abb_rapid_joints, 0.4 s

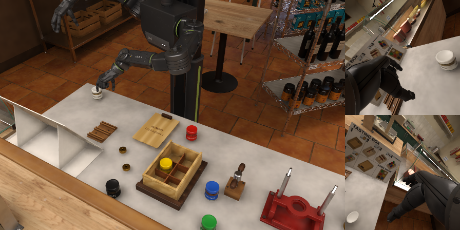R joints 144 33 -121 96 -77 67 -124, 547 -136 1187, 0 0 -100, 100 0 0, 81, tips 13 -10 103, 18 89 104, 3 90 105, -11 90 102, -24 88 86. L joints 94 37 -107 121 37 -60 81, 500 34 910, 15 -6 -99, -91 38 -16, 43, tips 13 -2 105, 12 -77 105, 5 -36 62, -9 -34 55, -18 -33 50. Torso joints 676. Base. Camera 1064 1099 1712, -53 -55 -64, -72 69 1
T_ROB_R: MoveAbsJ [143.7,33.2,-121.3,95.6,-77.3,67.4,-124.0], vmax, fine, tool0;
T_ROB_R: g_MoveTo 80.6;
T_ROB_R: Set_thumb [12.5,-10.4,103.3];
T_ROB_R: Set_index [17.7,89.0,104.3];
T_ROB_R: Set_middle [3.3,89.6,105.3];
T_ROB_R: Set_ring [-10.5,89.9,102.2];
T_ROB_R: Set_little [-23.7,87.8,85.8];
T_ROB_L: MoveAbsJ [93.8,36.6,-107.1,121.0,37.5,-60.0,81.0], vmax, fine, tool0;
T_ROB_L: g_MoveTo 42.5;
T_ROB_L: Set_thumb [12.7,-1.8,104.8];
T_ROB_L: Set_index [12.3,-77.3,105.3];
T_ROB_L: Set_middle [5.4,-36.5,62.1];
T_ROB_L: Set_ring [-8.7,-33.6,55.1];
T_ROB_L: Set_little [-17.6,-32.9,50.0];
Set_torso [675.7];
Set_base [0.0,0.0,0.0];

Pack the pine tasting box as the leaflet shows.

T_ROB_R: MoveAbsJ [143.9,33.0,-121.1,95.1,-76.9,67.8,-124.5], vmax, fine, tool0;
T_ROB_L: MoveAbsJ [90.8,17.4,-105.1,112.4,34.6,-64.2,86.5], vmax, fine, tool0;
T_ROB_L: g_MoveTo 42.3;
T_ROB_L: Set_thumb [12.6,-1.9,104.8];
T_ROB_L: Set_index [12.3,-77.5,105.3];
T_ROB_L: Set_middle [5.4,-36.9,62.4];
T_ROB_L: Set_ring [-8.7,-33.6,55.3];
T_ROB_L: Set_little [-17.2,-32.9,49.9];
Set_torso [671.8];
Set_base [-0.1,0.0,0.0];
